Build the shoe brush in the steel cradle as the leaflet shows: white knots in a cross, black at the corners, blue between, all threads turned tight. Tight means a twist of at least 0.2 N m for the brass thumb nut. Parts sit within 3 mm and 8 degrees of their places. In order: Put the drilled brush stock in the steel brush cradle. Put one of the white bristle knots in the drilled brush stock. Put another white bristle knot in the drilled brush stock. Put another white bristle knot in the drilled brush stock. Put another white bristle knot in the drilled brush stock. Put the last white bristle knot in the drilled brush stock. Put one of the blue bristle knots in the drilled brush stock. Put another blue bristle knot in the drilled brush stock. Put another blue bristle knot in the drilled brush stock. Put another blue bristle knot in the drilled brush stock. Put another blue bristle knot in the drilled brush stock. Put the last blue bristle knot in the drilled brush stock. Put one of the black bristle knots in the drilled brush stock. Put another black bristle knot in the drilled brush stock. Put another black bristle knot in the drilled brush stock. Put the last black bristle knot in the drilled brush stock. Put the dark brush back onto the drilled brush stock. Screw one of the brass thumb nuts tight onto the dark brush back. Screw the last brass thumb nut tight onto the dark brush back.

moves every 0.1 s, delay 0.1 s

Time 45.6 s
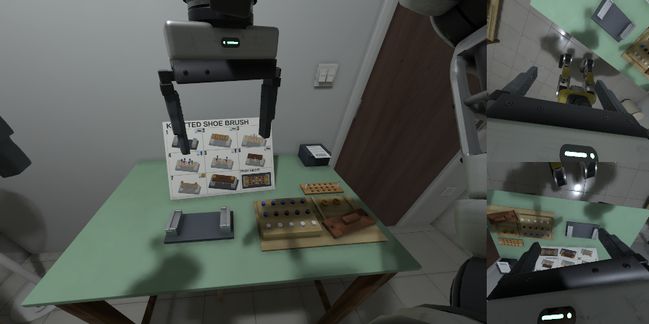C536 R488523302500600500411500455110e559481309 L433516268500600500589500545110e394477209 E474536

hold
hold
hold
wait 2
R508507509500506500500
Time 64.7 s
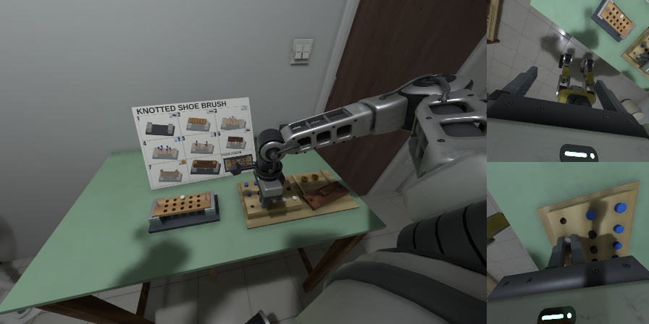C539 R513601327500600500481500598013e581522323 L430514263500600500585500552110e396476202 E469539

R480461498
R461474496e463481516
R446486496e445482521
R437492495e436485518
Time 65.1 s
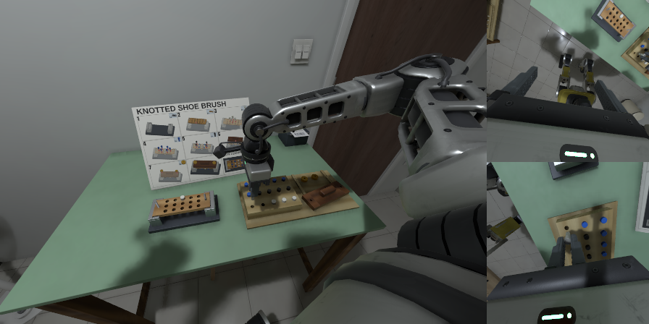C539 R501587326500600500481500598012e574516325 L430515263500600500585500552110e396476202 E469539

R434494493
R434494493
R435495494
R437496494
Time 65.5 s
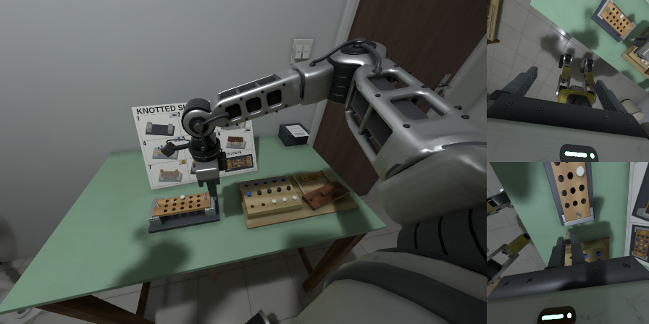C539 R476584323501600500481500598012e545511331 L430514263500600500585500552110e396476202 E469539

R447500495
R461506497
R479511499
R493514501
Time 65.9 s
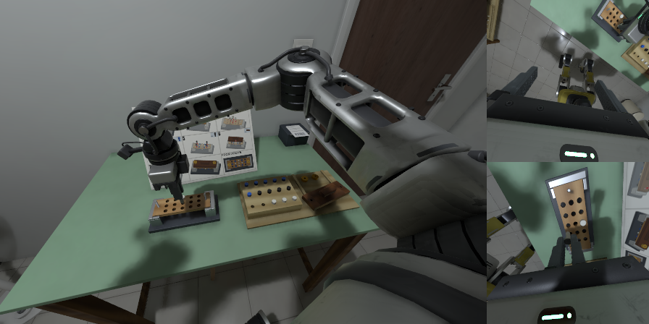C539 R453584321501600500481500598012e523513328 L430514263500600500585500552110e396476202 E469539

R500512501
R501507501
R501503501
hold
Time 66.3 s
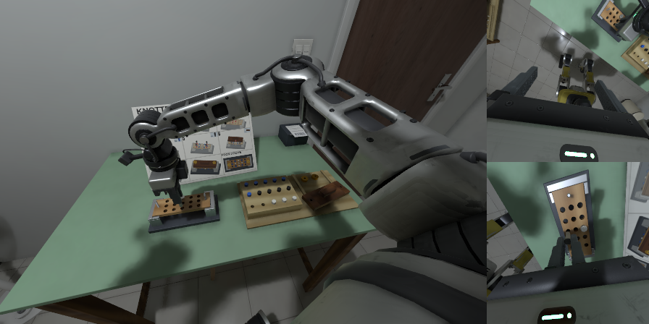C539 R451589321500600500481500598012e521516328 L430514263500600500585500552110e396476202 E469539

hold
hold
R500505500
R500510500
R500517500
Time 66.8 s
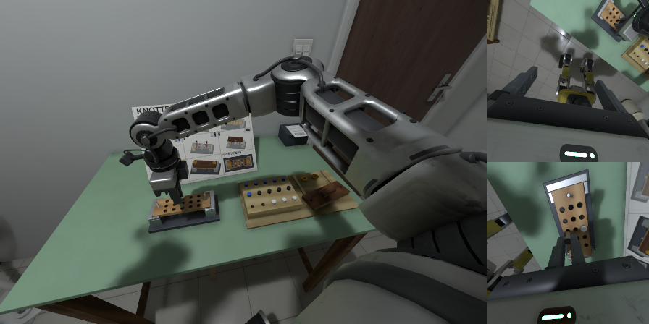C539 R451590321500600500481500598012e521516328 L430514263500600500585500552110e396476202 E469539

R500522500
R500517500
R499508500500500500512
hold
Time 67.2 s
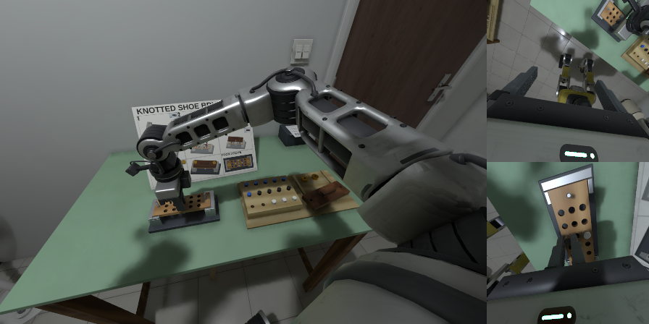C539 R451597321500600500481500598012e520520328 L430514263500600500585500552110e396476202 E469539

R500501500
hold
hold
hold
R503486500e504489500
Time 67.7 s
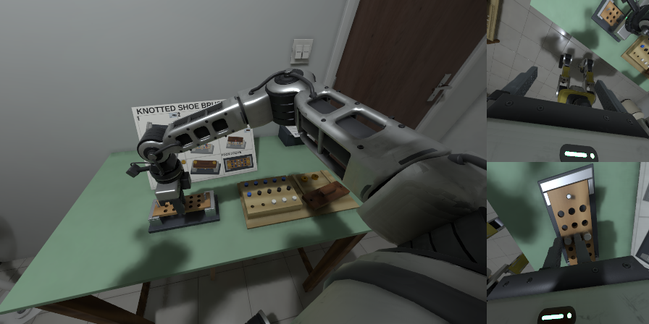C539 R451598321500600500481500598024e519521328 L430514263500600500585500552110e396476202 E469539

R508474501e511482501
R523475503e525481504
R540483504e541486507
R552493506
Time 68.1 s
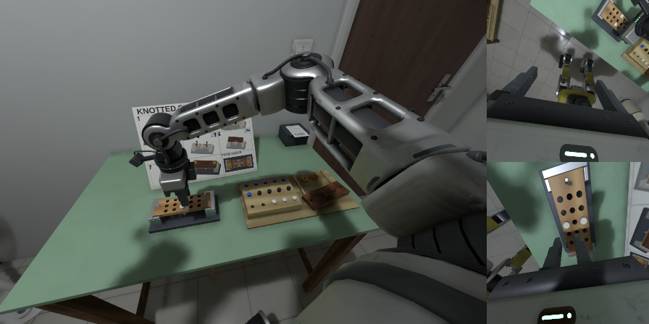C539 R459590322500600500481500598024e525515329 L430515263500600500585500552110e396476202 E469539

R557501506
R559505506
R559505506
R559505506
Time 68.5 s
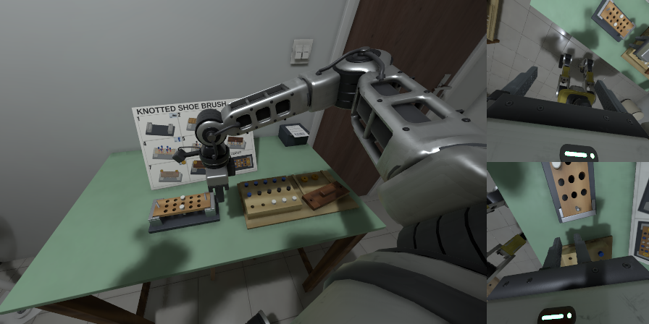C539 R480589324499600500481500598024e549514331 L430515263500600500585500552110e396476202 E469539

R559505506e560504484
R559505507
R555506506
R546510505
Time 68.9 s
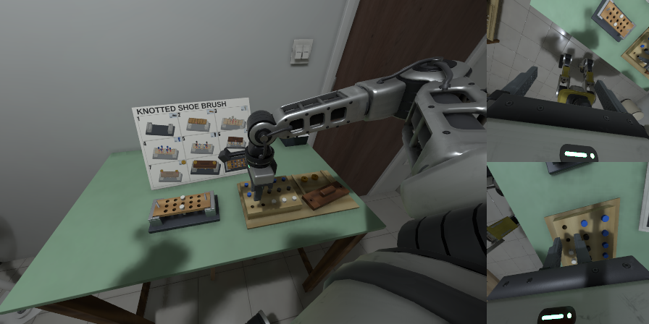C539 R509592328499600500481500598024e576517324 L430515263500600500585500552110e396476202 E469539

R534513504
R518514502
R506514501
R500511501
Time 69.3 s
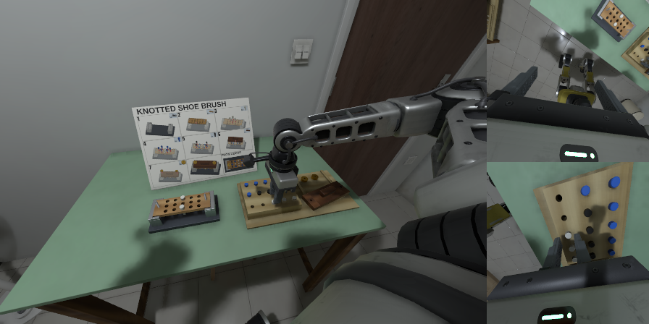C539 R521597329500600500481500598024e590522316 L430515263500600500585500552110e396476202 E469539

R499507500
hold
hold
hold
R500505500
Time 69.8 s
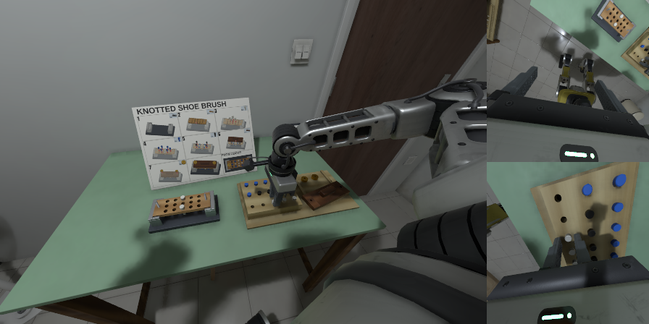C539 R521600329500600500481500598024e589523317 L430515263500600500585500552110e396476202 E469539

R500510500500500500475
R500508500
hold
hold
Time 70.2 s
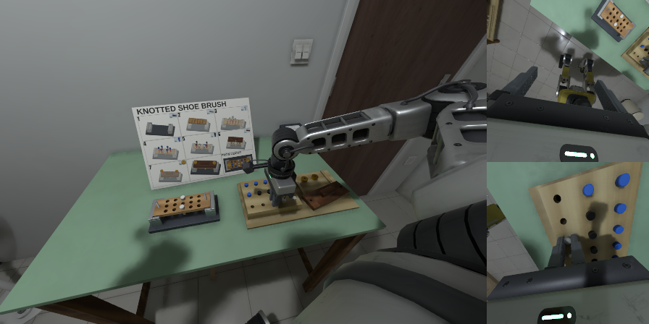C539 R521602329500600500481500598013e589524318 L430515263500600500585500552110e396476202 E469539

R500499500
R500481500
R497460500
R483459499
R466470498
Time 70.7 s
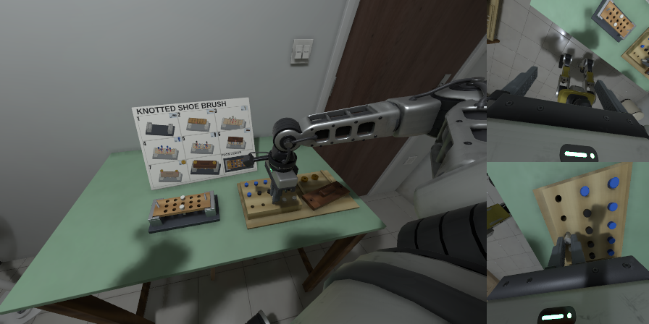C539 R521596329500600500481500598012e590522316 L430515263500600500585500552110e396476202 E469539

R449482498
R440490498e440481527
R436493497e436483522
R436493497e437488515
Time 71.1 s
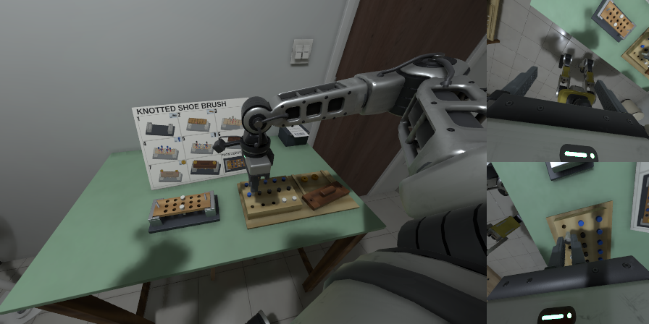C539 R501584328501600500481500598012e571514326 L430515263500600500585500552110e396476202 E469539

R436494497
R436494498
R437494498
R440497498
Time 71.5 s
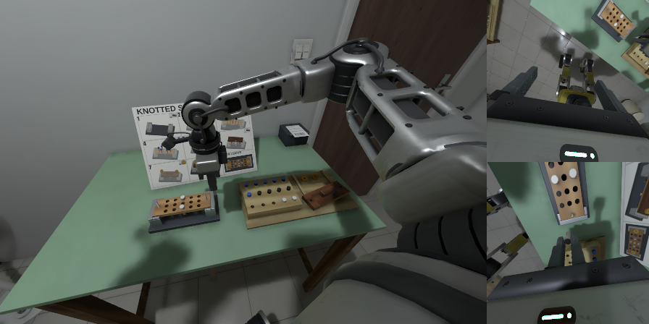C539 R476582327501600500481501598012e542511331 L430515263500600500585500552110e396476202 E469539

R453507498
R468517499
R484519501
R496516501
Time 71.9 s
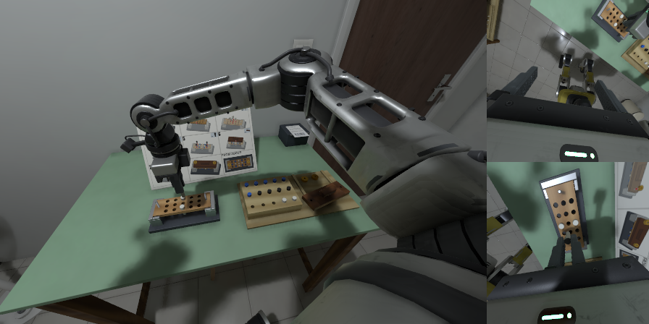C539 R452584325501600500481501598012e522514328 L430515263500600500585500552110e396476202 E469539

R501511501
R501507501
R500504501
hold
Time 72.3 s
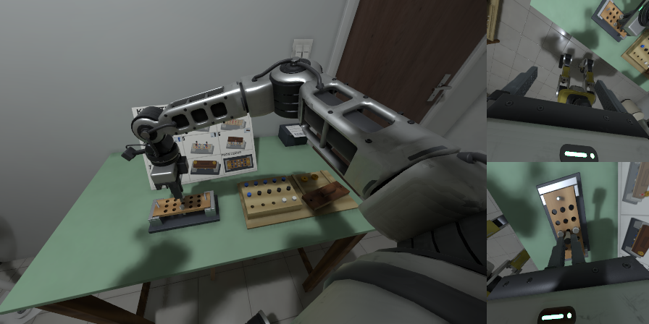C539 R450589325500600500481500598012e520517328 L430515263500600500585500552110e396476202 E469539

hold
hold
R500503500
R500508500
R500515500
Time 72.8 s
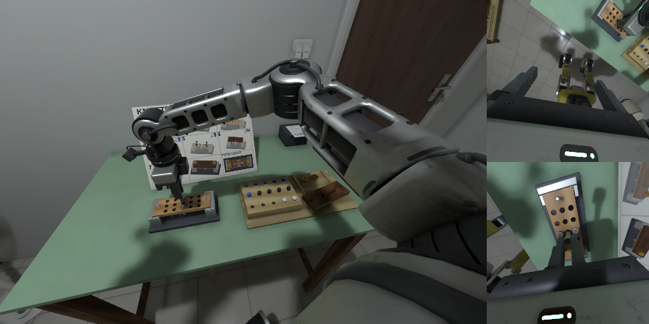C539 R450590326500600500481500598012e520517328 L430515263500600500585500552110e396476202 E469539

R500518500e498506500
R500513500e499504500
R500507500500500500512e500502500
hold
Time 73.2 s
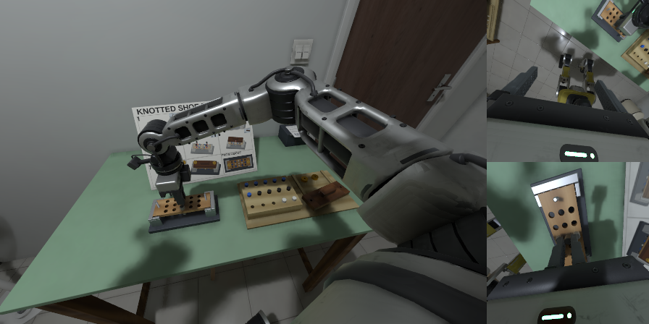C539 R450596326500600500481500598012e519520328 L430515263500600500585500552110e396476202 E469539

hold
hold
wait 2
R507488500
R517477501
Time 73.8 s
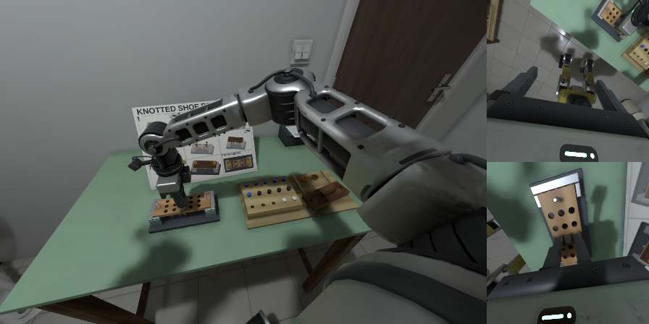C539 R450597326500600500481500598024e519520328 L430515263500600500585500552110e396476202 E469539

R534481502
R550492503
R559499504500500500500
R563502504
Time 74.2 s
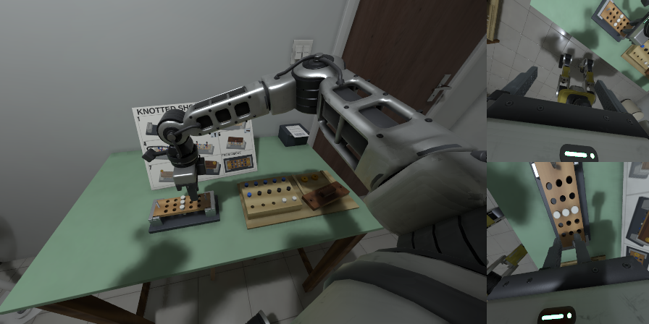C539 R465590326500600500481500598024e534515331 L430515263500600500585500552110e396476202 E469539

R564503503e562498495
R564503504e563499489
R564503504
R565503504
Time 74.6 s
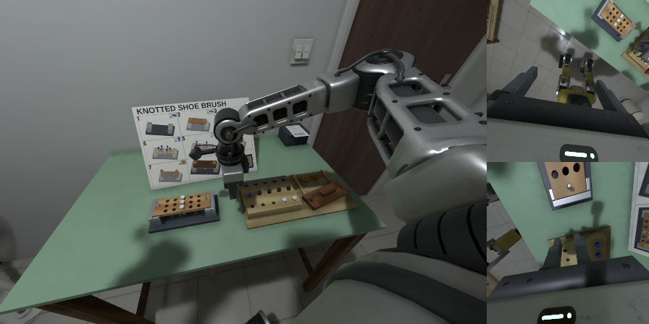C539 R492591328499600500481499598024e562514329 L430514263500600500585500552110e396476202 E469539

R564503504
R561504504
R551509503
R537514502
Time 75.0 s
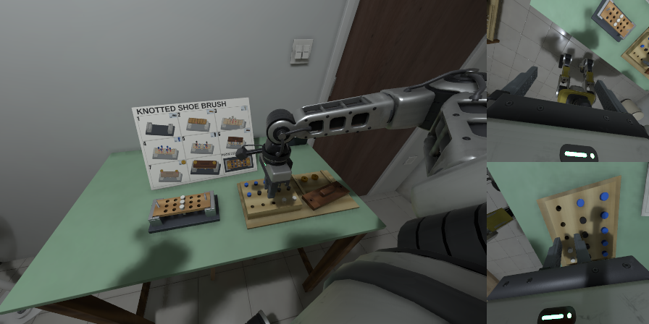C539 R520592330499600500481500598024e589521317 L430514263500600500585500552110e396476202 E469539

R520515501
R507514501
R501511501
R500507500
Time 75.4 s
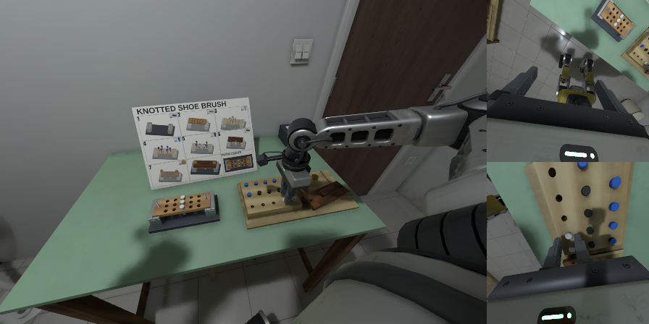C539 R530598330500600500481500598024e597526310 L430514263500600500585500552110e396476202 E469539

R500504500
hold
hold
hold
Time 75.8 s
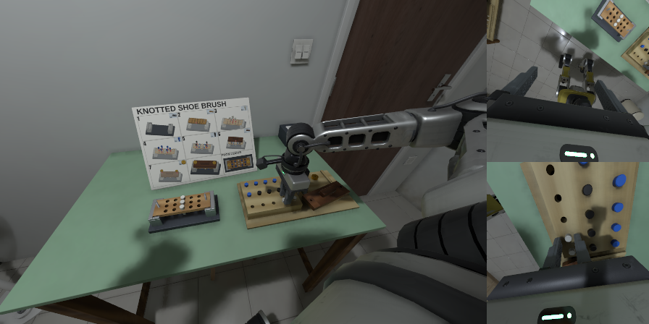C539 R530600331500600500481500598024e597526311 L430515263500600500585500552110e396476202 E469539

R500505500
R500510500500500500475
R500508500
hold
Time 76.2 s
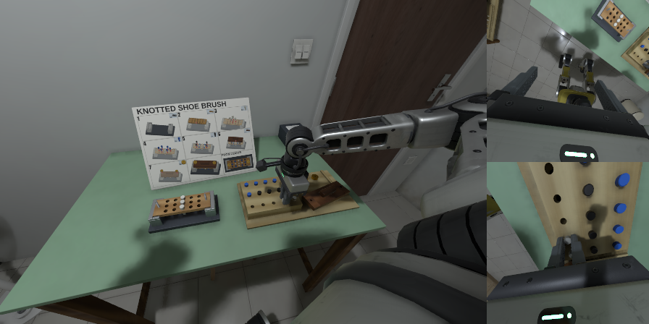C539 R530602331500600500481500598013e596526311 L430514263500600500585500552110e396476202 E469539

hold
R500499500
R500481500
R497461500
R481460498
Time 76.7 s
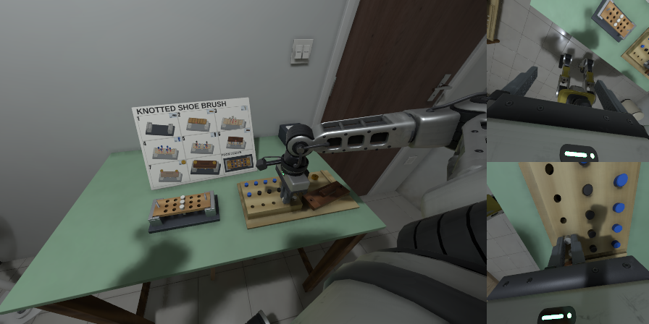C539 R530601331500600500481500598012e597526310 L430515263500600500585500552110e396476202 E469539

R463472498
R447484499
R438491497
R435493496e438481530
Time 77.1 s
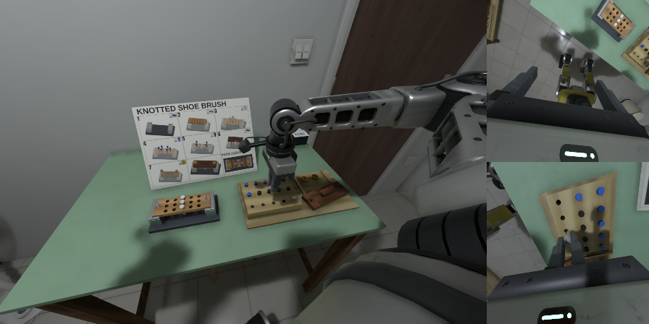C539 R515586330500600500481500598012e586519319 L430514263500600500585500552110e396476202 E469539

R434494497
R434494497
R435494497
R435494497
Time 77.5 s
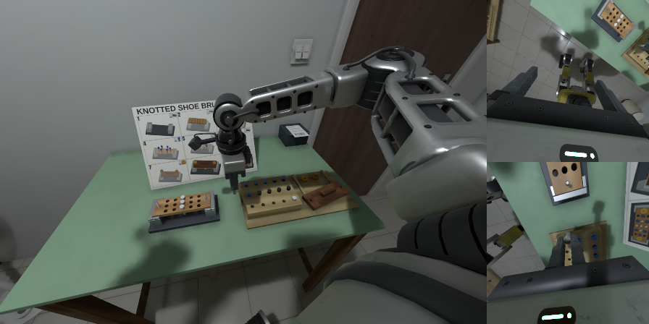C539 R487583328501600500481500598012e557513330 L430514263500600500585500552110e396476202 E469539

R438496497
R451505498e452501496
R466514499
R483517500
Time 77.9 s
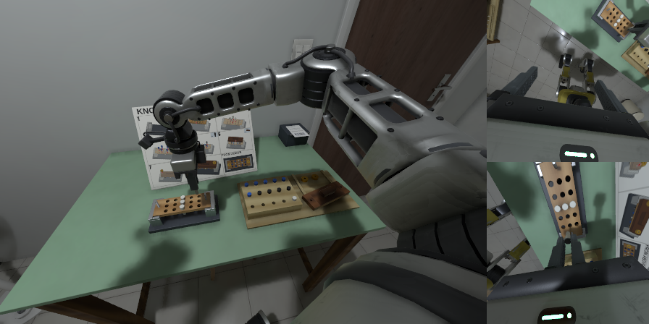C539 R461582327501600500481500598012e531513330 L430515263500600500585500552110e396476202 E469539

R495516501
R500512502
R500507501
hold
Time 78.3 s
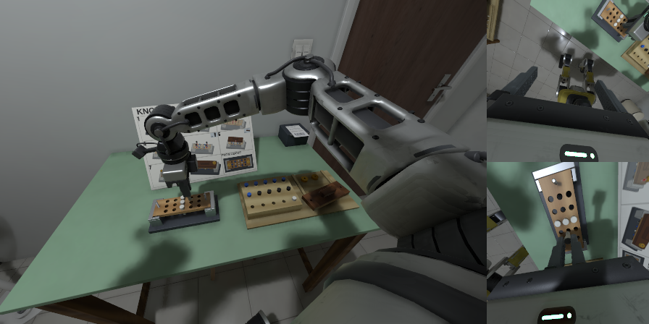C539 R456589327500600500481500598012e526516330 L430515263500600500585500552110e396476202 E469539

R500501500
hold
hold
R501504500
R501508500
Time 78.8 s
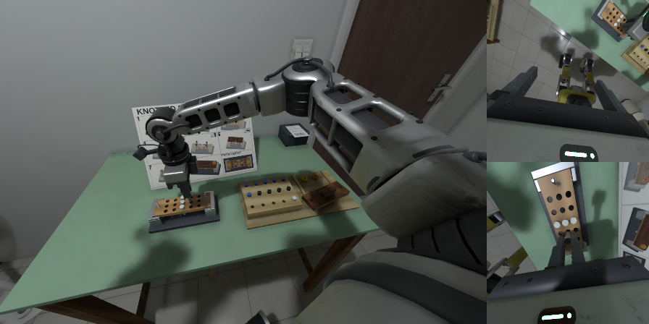C539 R456589327500600500481500598012e526517330 L430515263500600500585500552110e396476202 E469539

R500516501
R499521501
R500517500
R500508500500500500512
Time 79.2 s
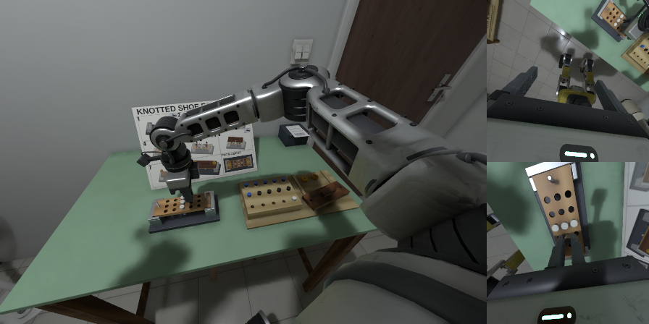C539 R456595327500600500481500598012e525520330 L430515263500600500585500552110e396476202 E469539

hold
hold
hold
hold
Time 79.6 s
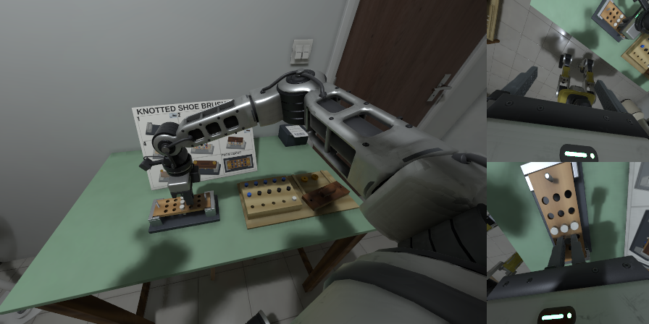C539 R456598327500600500481500598012e525521330 L430515263500600500585500552110e396476202 E469539

hold
hold
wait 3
R506487500
R514474501
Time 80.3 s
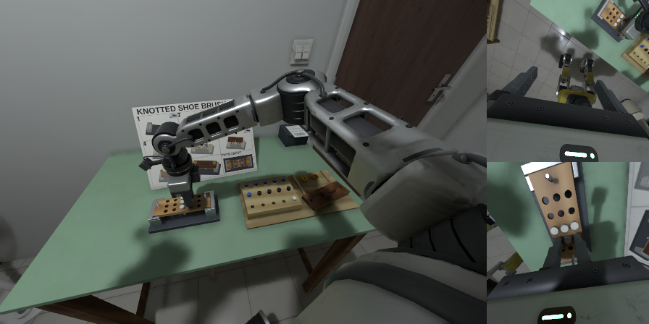C539 R456598327500600500481500598024e525521330 L430515263500600500585500552110e396476202 E469539

R532477502
R551489503
R562498505
R566502505500500500500e565498496
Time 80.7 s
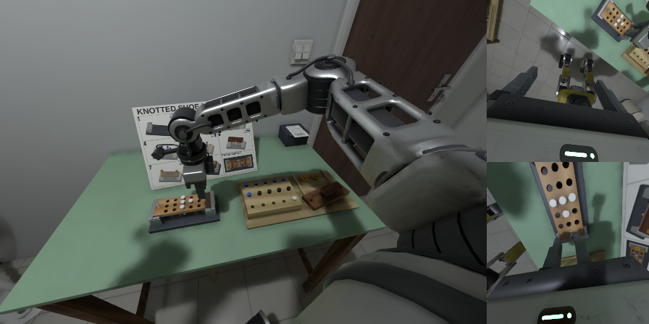C539 R470589328500600500481500598024e540516332 L430515263500600500585500552110e396476202 E469539

R567504504e567500489
R567504504
R567505504
R568505504
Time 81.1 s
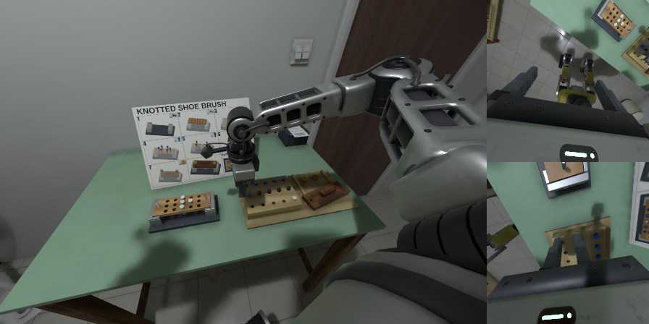C539 R499590330499600500481499598024e569517327 L430515263500600500585500552110e396476202 E469539

R567504504
R564505504
R553509504
R540513503
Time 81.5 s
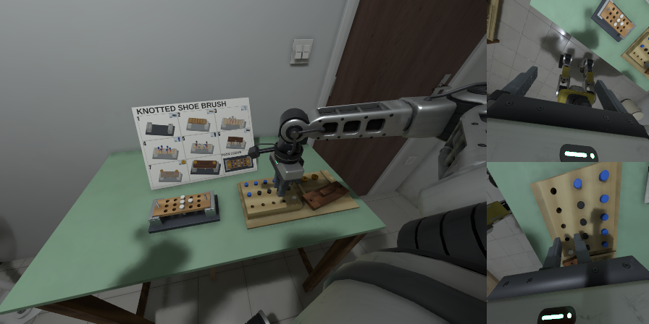C539 R524592331499600500481499598024e596525311 L430514263500600500585500552110e396476202 E469539

R522515501
R508514500
R501511501
R500507501
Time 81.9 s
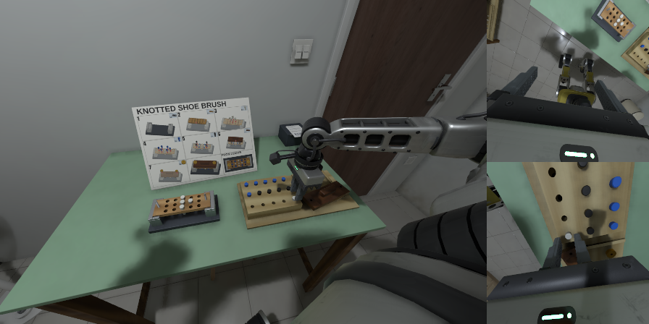C539 R538598332499600500481500598024e603529303 L430514263500600500585500552110e396476202 E469539

R500503500
R500501500
hold
hold
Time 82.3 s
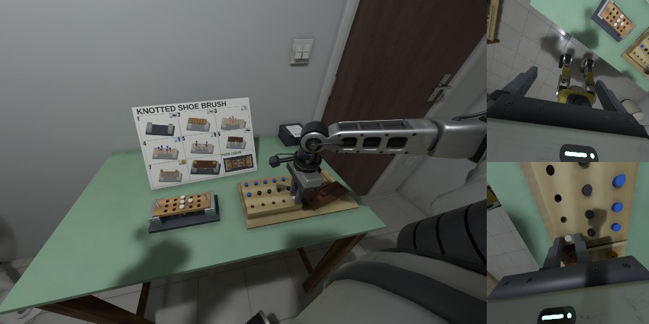C539 R538600332500600500481500598024e603529304 L430514263500600500585500552110e396476202 E469539

R500505500
R500510500500500500475
R500508500
hold
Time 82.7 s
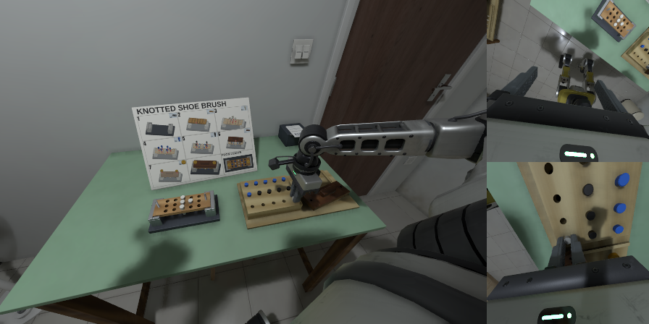C539 R538602333500600500481500598012e602529304 L430514263500600500585500552110e396476202 E469539

hold
R500499500
R500481500
R497461500
R484460498
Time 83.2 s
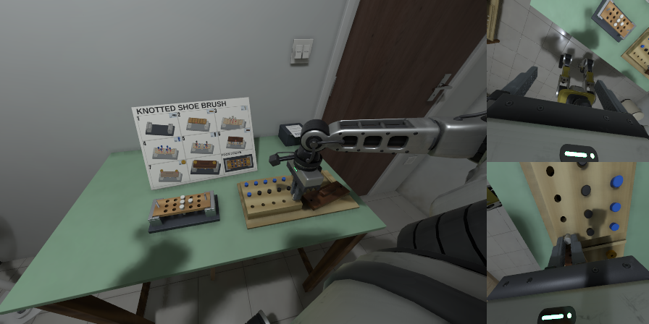C539 R538596332500600500481500598012e603529303 L430514263500600500585500552110e396476202 E469539

R467471497
R452483496e463478537
R443491495e454476540
R440494495e448478537
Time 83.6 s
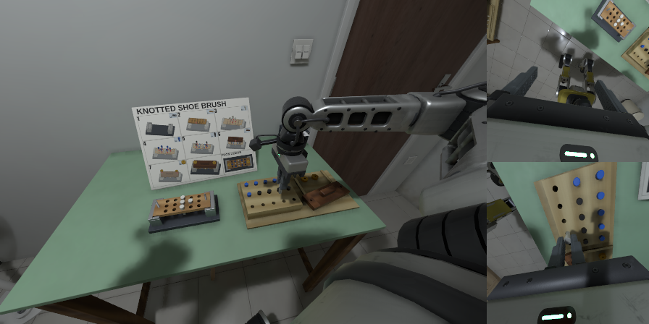C539 R522585331500600500481500598012e594523312 L430514263500600500585500552110e396476202 E469539

R439496495
R439496495
R439496495
R439495495
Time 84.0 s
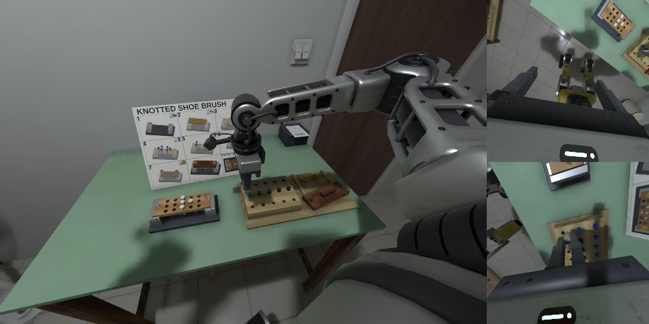C539 R495583329501600500481500598012e569515327 L430515263500600500585500552110e396476202 E469539

R439495495e440491508
R439495495
R440495496
R440496496
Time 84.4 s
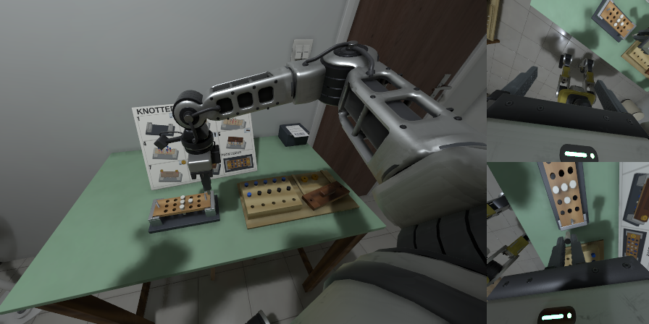C539 R472581327501600500481500598012e542512331 L430515263500600500585500552110e396476202 E469539

R443499496
R456509497
R471517499
R486519501
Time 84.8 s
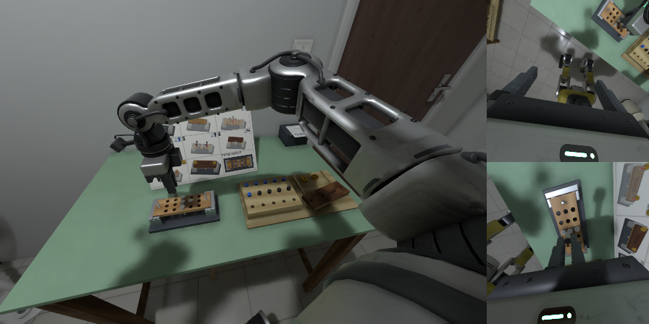C539 R447583324501600500481500598012e519514327 L430515263500600500585500552110e396476202 E469539

R496516501
R500511500
R501507500
R501504501
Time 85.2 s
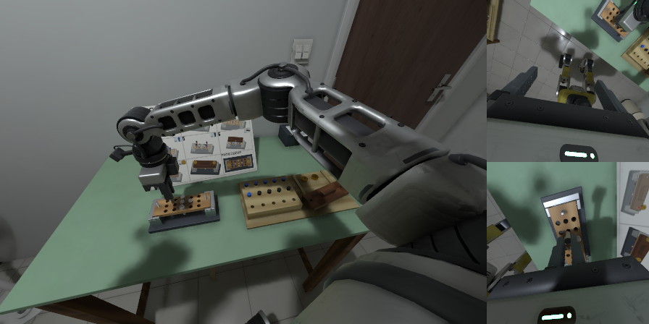C539 R444589324500600500481500598012e515519326 L430515263500600500585500552110e396476202 E469539

hold
hold
hold
R500503500
R500508500
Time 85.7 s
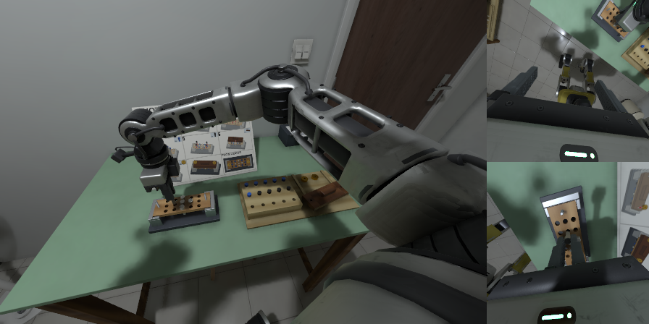C539 R445590324500600500481500598012e515519327 L430515263500600500585500552110e396476202 E469539

R500516500
R500521500
R500516500
R500508500500500500513
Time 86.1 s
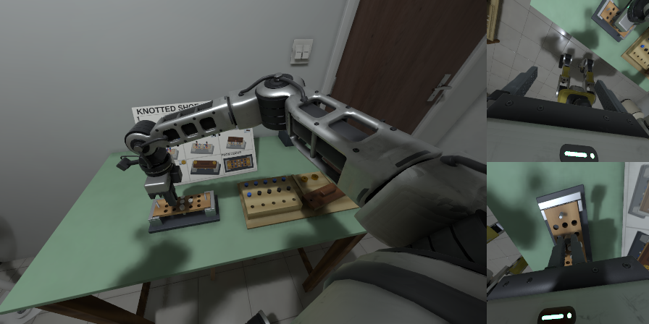C539 R445596324500600500481500598012e514522327 L430515263500600500585500552110e396476202 E469539

hold
R500501500
hold
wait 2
R506486501
